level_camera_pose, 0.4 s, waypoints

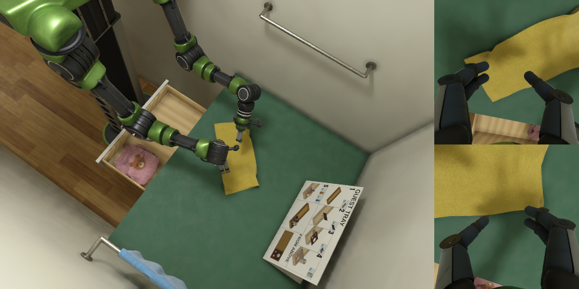R 140 1281 369, 25 95 -17, 18 -22 -96, 60, tips 0 -39 145, 12 38 147, -12 38 147. L 231 1252 504, 18 98 -9, -38 -1 -92, 60, tips 0 39 146, 12 -38 147, -12 -38 147. Base. Camera 2170, 8 94 33, 100 -9 0
R535820342525595483518478404060t500500500i500500500m500500500 L558813376518598491462499408060t500500500i500500500m500500500 B500500500

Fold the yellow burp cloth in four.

R537830355504600496515495401060 L570825362504600500504500400061
